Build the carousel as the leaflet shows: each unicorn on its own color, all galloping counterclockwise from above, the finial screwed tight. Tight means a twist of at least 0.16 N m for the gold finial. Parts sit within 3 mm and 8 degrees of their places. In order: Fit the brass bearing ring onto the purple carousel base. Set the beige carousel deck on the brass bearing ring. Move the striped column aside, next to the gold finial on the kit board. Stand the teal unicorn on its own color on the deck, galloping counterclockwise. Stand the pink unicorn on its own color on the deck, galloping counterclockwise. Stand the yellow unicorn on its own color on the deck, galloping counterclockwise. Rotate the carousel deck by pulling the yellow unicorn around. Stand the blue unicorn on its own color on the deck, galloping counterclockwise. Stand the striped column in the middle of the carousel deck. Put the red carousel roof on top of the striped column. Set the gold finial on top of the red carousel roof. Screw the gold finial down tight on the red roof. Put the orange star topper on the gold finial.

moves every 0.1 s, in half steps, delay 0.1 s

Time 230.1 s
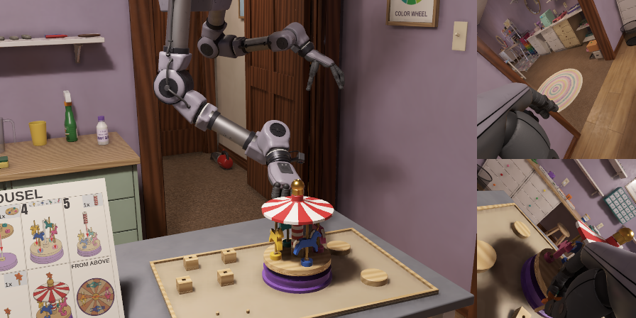C516 R529624563488596475535481408002t515539624i521558625m505555625r488542556l473539552e455552623 L580574744507600498402507521096t515512623i526395624m505394625r484394622l460398603e477535781

R503402521i499493498r500501500l500501499
R504396518
R504394509
R503398492
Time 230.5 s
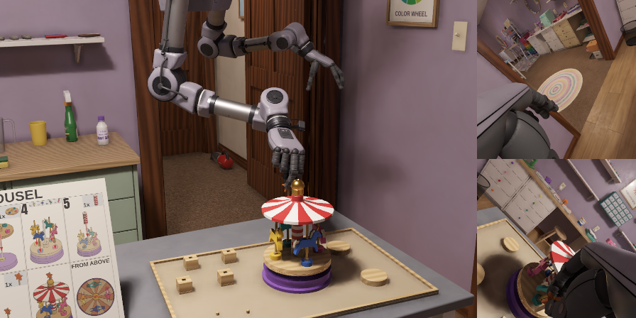C516 R530603568488596475535481408002t515539624i521558625m505555625r488543556l472540551e451551630 L580574744507600498402507521096t515512623i526395624m505394625r484394622l460398603e477535781

R502402471
R501420443
R502442420
R500462406
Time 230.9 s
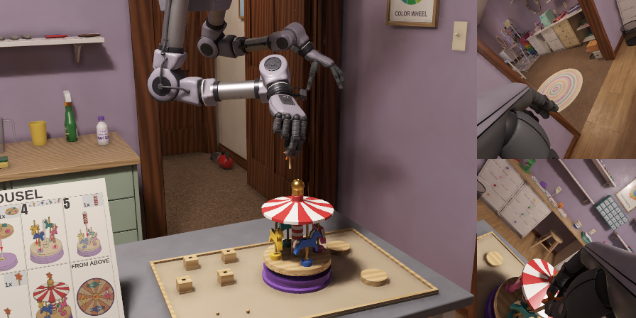C516 R530582562488596475535481408002t515539624i521558625m505555625r488543556l472540550e451551623 L580574744507600498402507521096t515512623i526395624m505394625r484394622l460398603e477535781

R501476399
R504488404
R505496412
R505510441
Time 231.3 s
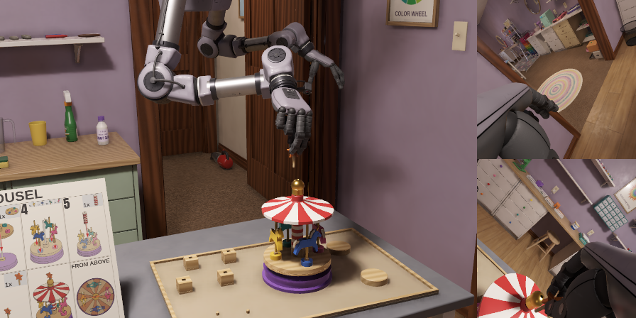C516 R530577541487596475535481408002t515539624i521558625m505555625r488543556l472540550e449546596 L580574744507600497402507521096t515512623i526395624m505394625r484394622l460398603e477535781

R504518463
R502514484
hold
hold
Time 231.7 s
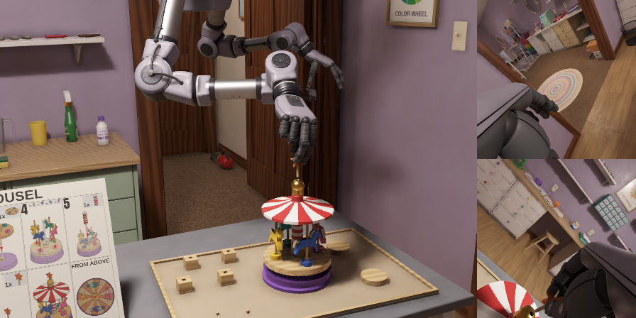C516 R531579532487596475535481408002t515539624i521558625m505555625r488543556l472540550e449543587 L580574744507600498402507521096t515512623i526395624m505394625r484394622l460398603e477535781

Rt501516494i499493497
R500502500
R501504502503494501500
R500508504503488501500
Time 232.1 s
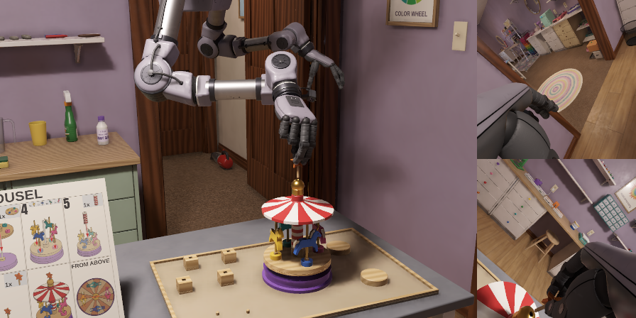C516 R531579532487596475536481408002t515539624i521558625m505555625r488543556l472540550e449543587 L580574744507600498402507521096t515512623i526395624m505394625r484394622l460398603e477535781

R499510503503490501500
R499512503
R500512500502498499500
R500512500
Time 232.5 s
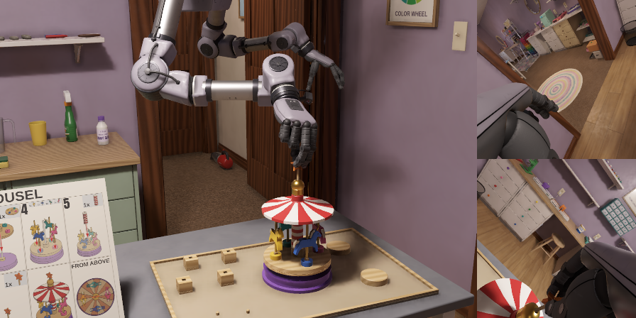C516 R531582532488596476541483410002t515539624i521558625m505555625r488543556l472540550e447542587 L580574744507600498402507521096t515512623i526395624m505394625r484394622l460398603e477535781

R500512500
R502510499
R500510500
R500508500
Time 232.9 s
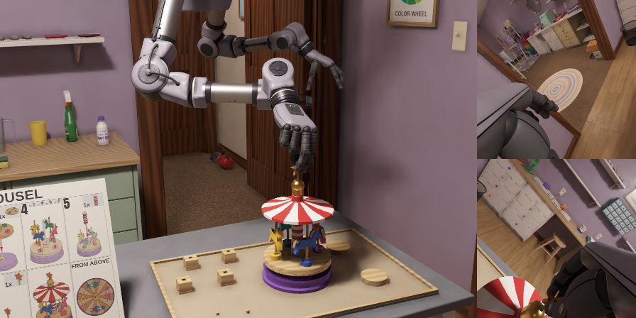C516 R531584532489597477541483410002t515539624i521558625m505555625r488543556l472540550e447542587 L580574744507600498402507521096t515512623i526395624m505394625r484394622l460398603e477535781

hold
R500500500
hold
hold
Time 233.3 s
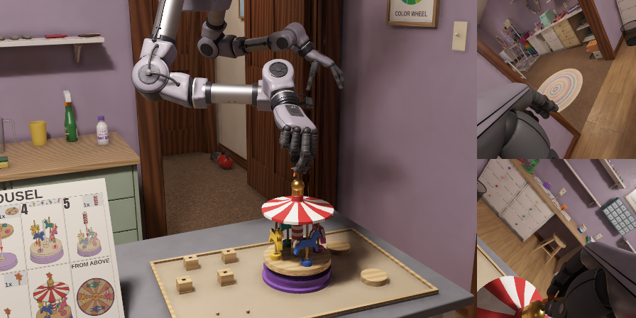C516 R531584532489597477541483410002t515539624i521558625m505555625r488543556l472540550e447543588 L580574744507600498402507521096t515512623i526395624m505394625r484394622l460398603e477535781

hold
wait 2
R500502500t502514495m500492496
Rt501506498i500497499m500496498
Rt500499500i500501500m500501500
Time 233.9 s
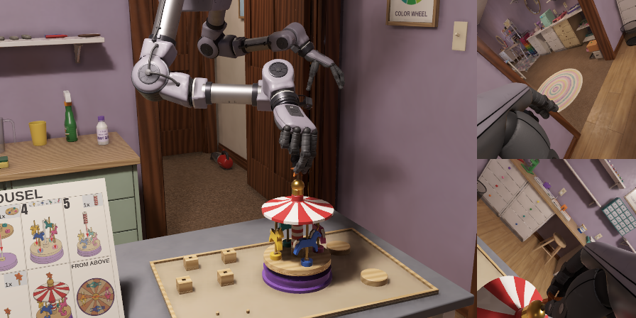C516 R531585532489597476541483410002t515539624i521558625m505555625r488543556l472540550e447543588 L580574744507600498402507521096t515512623i526395624m505394625r484394622l460398603e477535781

hold
Ri500501500m500501500
Rt500499500i500501500m500501500
R500494500t500498500i500502500m500502500
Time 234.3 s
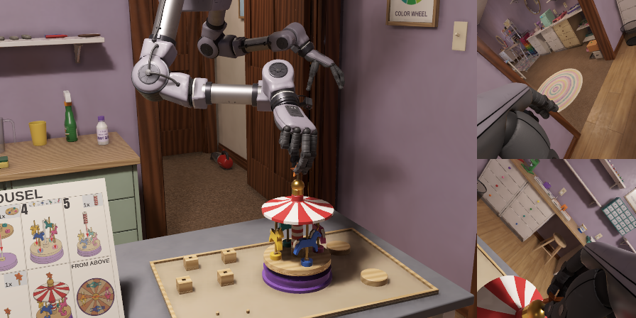C516 R531585532489597477541483410006t515537624i522560625m505557626r488543556l472540550e447543588 L580574744507600498402507521096t515512623i526395624m505394625r484394622l460398603e477535781

R500486500t500493500i501505500m500506500r500499502l500499501
R500476500t500490500i501509500m500509500r500499505l500499504
R498468501t500490500i501510501m500510500r500497506l501497505
R495454504t500493500r500498506l501498505
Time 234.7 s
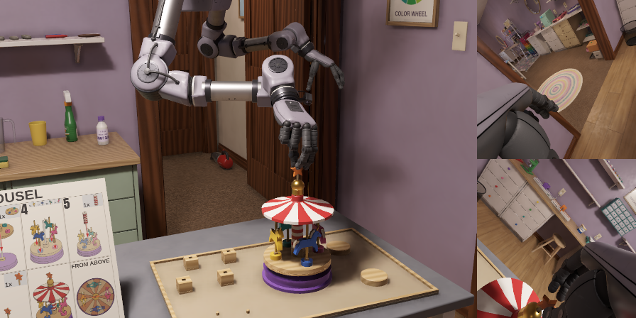C516 R531581532489597477541483410021t515529624i522567625m505564626r488542559l473539553e447542587 L580574744507600498402507521096t515512623i526395624m505394625r484394622l460398603e477535781

R490446513i500502500r500499505l500499505
R476450535i500499500
R459464555i500498500r500500502
R451476563
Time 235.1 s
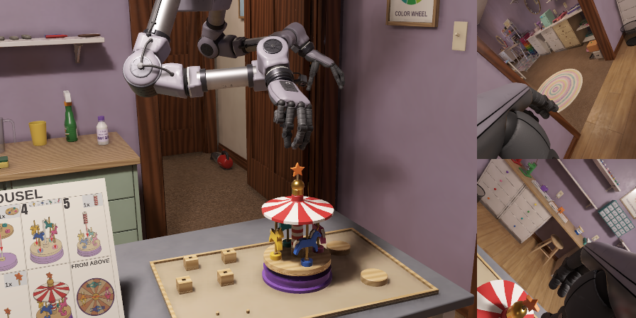C516 R527571537489597476541483411030t515525624i523570626m505569626r489540565l473537559e443539583 L580574744507600498402507521096t515512623i526395624m505394625r484394622l460398603e477535781

R455482557l500500501
R466486546
R475492533
R488496516
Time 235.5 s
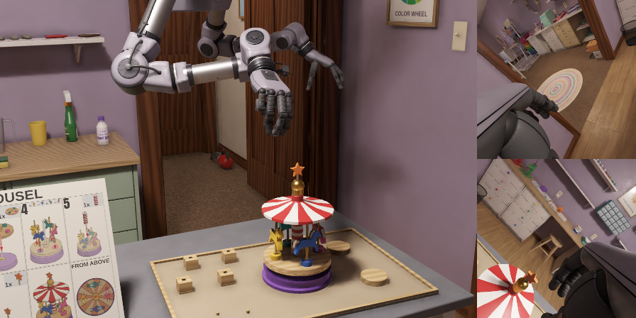C516 R519567549489597476541483410030t515524624i522569626m505569626r489540566l473537560e434539591 L580574744507600498402507521096t515512623i526395624m505394625r484394622l460398603e477535781

hold
hold
hold
hold
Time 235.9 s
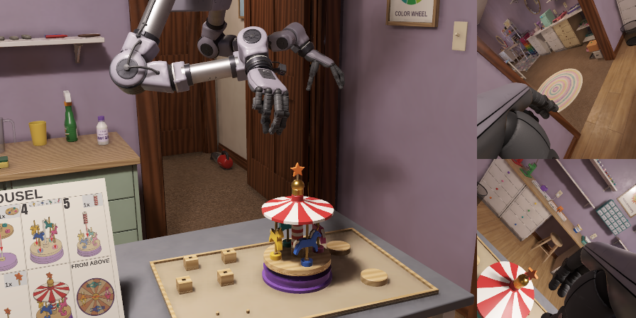C516 R518567550489597477541483410030t515524624i522569626m505569626r489540566l473537560e433539593 L580574744507600498402507521096t515512623i526395624m505394625r484394622l460398603e477535781

hold
hold
hold
hold
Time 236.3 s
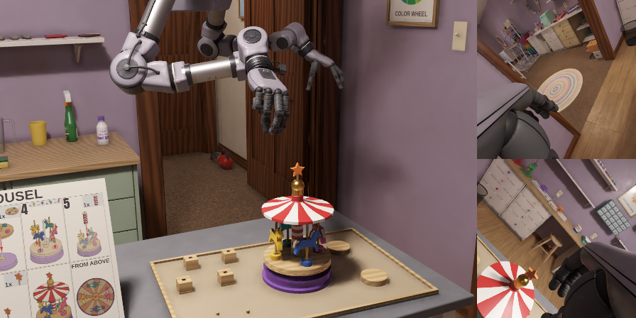C516 R518567550489597477541483410030t515524624i522569626m505569626r489540566l473537560e433539593 L580574744507600498402507521096t515512623i526395624m505394625r484394622l460398603e477535781

hold
hold
hold
hold
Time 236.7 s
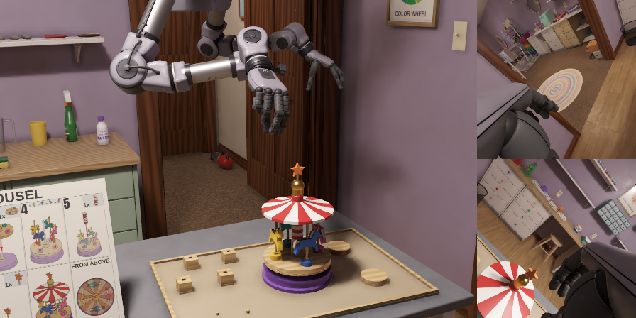C516 R518567550489597477541483410030t515524624i522569626m505569626r489540566l473537560e433539593 L580574744507600498402507521096t515512623i526395624m505394625r484394622l460398603e477535781

done
